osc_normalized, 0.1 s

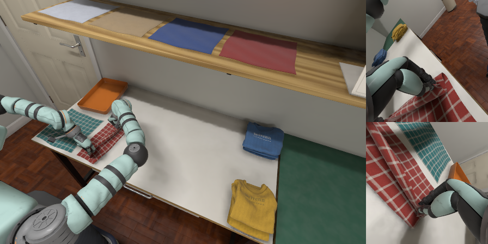R 629 -23 842, 13 -13 -98, 3 99 -13, 0, tips 13 32 105, 18 40 105, 3 40 106. L 428 -3 855, 0 0 -100, 1 100 0, 0, tips 10 -36 103, 18 -41 105, 2 -42 106. Base. Camera 119 -574 1641, 64 22 -74, 37 -93 5

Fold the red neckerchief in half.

[0.008, 0.020, -0.012, 0.000, 0.000, 0.000, 1.00, 0.000, 0.000, 0.000, 0.000, 0.000, 0.000, 0.000, 0.000, 0.000, 0.003, 0.024, -0.024, 0.000, 0.000, 0.000, 1.00, 0.000, 0.000, 0.000, 0.000, 0.000, 0.000, 0.000, 0.000, 0.000, 0.000, 0.000, 0.000]
